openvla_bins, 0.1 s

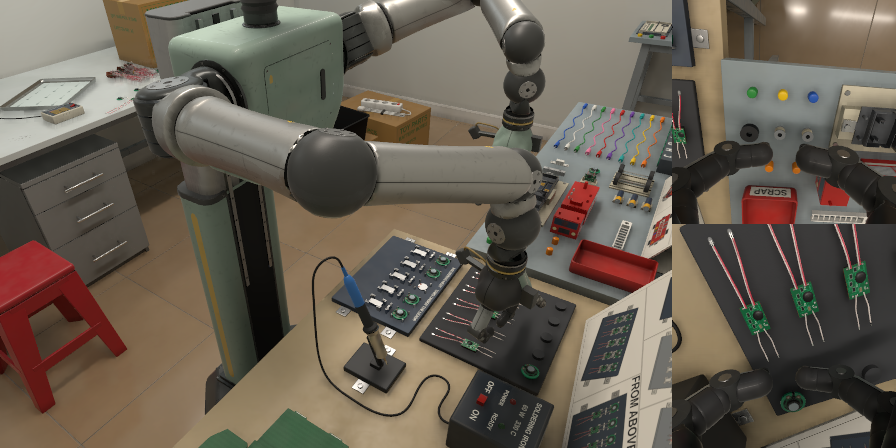R 276 185 862, 8 79 60, 77 -43 47, 15, tips 0 -17 128, 23 99 132, 0 16 131, -23 102 129. L 376 -82 1095, 4 82 57, 57 -49 66, 15, tips 0 17 129, 23 -103 129, 0 -16 130, -23 -102 129. Base. Camera 711, -4 -82 -57

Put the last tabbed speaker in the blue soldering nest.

139 134 119 127 133 132 31 128 128 128 128 129 127 128 128 128 128 128 128 128 128 128 128 128 128 32 128 128 128 128 128 128 128 128 128 128 128 128 128 128 128
